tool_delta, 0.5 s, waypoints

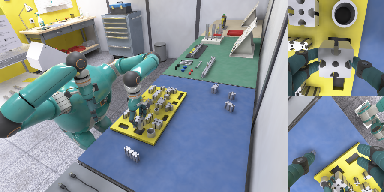R -264 445 587, 0 100 1, -37 0 93, 67, tips 0 -43 146, 12 41 147, -12 41 147. L -87 569 656, 1 100 1, -49 1 -87, 45, tips 0 30 145, 12 -31 146, -12 -31 146. Base. Camera 655, -6 55 84, 99 11 0

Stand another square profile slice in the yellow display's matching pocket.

R500500499500500500501t500500500i500500500 L499506517499500502485t500485495i500513497m500513497 B500500500
